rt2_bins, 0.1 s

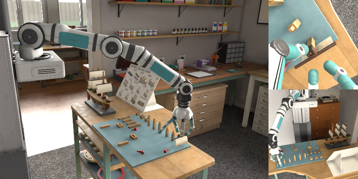R 709 -291 91, 0 0 -100, 9 -100 0, 36, tips 0 -26 147, 113 -37 129, 15 21 146, -15 21 147, -112 -36 129. Base. Camera -27 -1207 703, 42 85 -31, 90 -44 2

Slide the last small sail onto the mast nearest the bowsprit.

0 128 128 124 128 128 128 196 128 128 128 128 128 128 128 128 128 128 128 128 128 128 128 128 128 128
